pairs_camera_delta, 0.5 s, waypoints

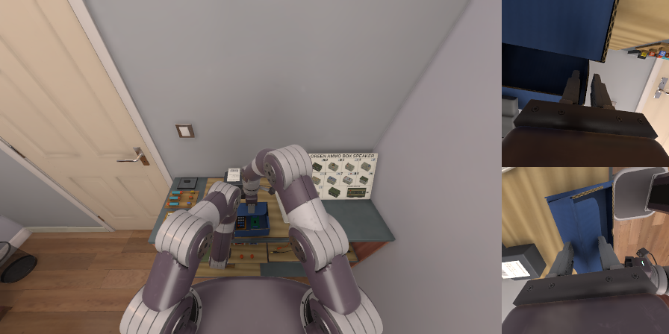R 1 184 793, 0 72 70, 4 70 -72, 47. L -119 237 816, 0 -46 89, -100 1 0, 24. Base. Camera 864, 0 -72 -70

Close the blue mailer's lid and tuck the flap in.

R: position x=+0 y=+3 z=+1 rotation rx=-0.6 ry=+0.1 rz=+0.1 grip=-1 | L: position x=-3 y=+18 z=-40 rotation rx=-13.3 ry=+2.5 rz=+3.4 | base forward=+0 left=+0 turn_left=+0.0
